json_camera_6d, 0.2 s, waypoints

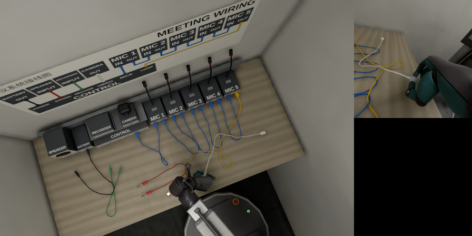R 141 281 1278, 11 -15 98, 96 27 -7, 0, tips 18 34 104, 19 60 103, 7 32 74, -8 28 69, -16 29 61. Base. Camera 1404, 0 -18 -98
{"arm": {"position": [0.141, 0.281, 1.278], "rotation": [0.257, -0.950, -0.178, 0.960, 0.272, -0.067], "gripper": 0.000, "thumb": [0.018, 0.034, 0.104], "index": [0.019, 0.060, 0.103], "middle": [0.007, 0.032, 0.074], "ring": [-0.008, 0.028, 0.069], "little": [-0.016, 0.029, 0.061]}, "base": [0.000, 0.000, 0.000]}

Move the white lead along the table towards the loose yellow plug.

{"arm": {"position": [0.108, 0.303, 1.301], "rotation": [0.290, -0.942, -0.170, 0.950, 0.305, -0.065], "gripper": 0.000, "thumb": [0.019, 0.050, 0.094], "index": [0.022, 0.045, 0.094], "middle": [0.007, 0.032, 0.074], "ring": [-0.008, 0.028, 0.067], "little": [-0.015, 0.030, 0.064]}, "base": [0.000, 0.000, 0.000]}
